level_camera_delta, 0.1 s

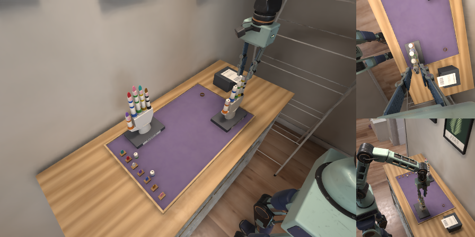R 260 394 587, 0 100 0, -66 1 76, 28. Base. Camera 658, 0 75 66, 100 0 0

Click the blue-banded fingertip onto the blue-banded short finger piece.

R484490486500505500500 B500500500
